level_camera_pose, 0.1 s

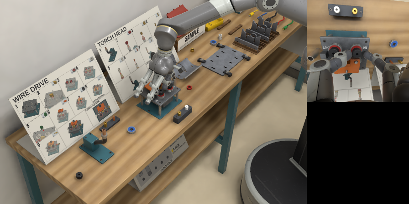R 36 1233 1432, -7 99 -8, -64 -11 -76, 29, tips 0 -27 175, 30 123 158, 0 25 178, -30 124 158. Base. Camera 2221, 0 68 74, 100 0 0
R509808608493599492436489424029t500500500i500500500m500500500r500500500 B500500500

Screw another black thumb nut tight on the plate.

R509808608493599492435489424025t500503500i500501499m500496500
